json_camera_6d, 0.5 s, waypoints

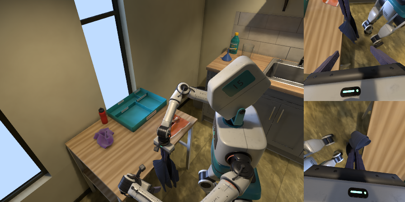R 83 380 1211, 7 78 62, -75 -37 55, 6. L -21 460 1025, 35 37 86, 85 26 -45, 128. Base. Camera 1132, -7 -78 -62
{"right": {"position": [0.083, 0.380, 1.211], "rotation": [-0.655, 0.502, -0.564, -0.752, -0.365, 0.549], "gripper": 0.006}, "left": {"position": [-0.021, 0.460, 1.025], "rotation": [0.394, -0.892, 0.222, 0.851, 0.263, -0.455], "gripper": 0.128}, "base": [0.000, 0.000, 0.000]}

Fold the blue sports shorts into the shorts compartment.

{"right": {"position": [0.048, 0.367, 1.240], "rotation": [-0.656, 0.501, -0.564, -0.751, -0.364, 0.551], "gripper": 0.004}, "left": {"position": [-0.021, 0.460, 1.026], "rotation": [0.394, -0.892, 0.223, 0.851, 0.262, -0.455], "gripper": 0.128}, "base": [0.000, 0.000, 0.000]}
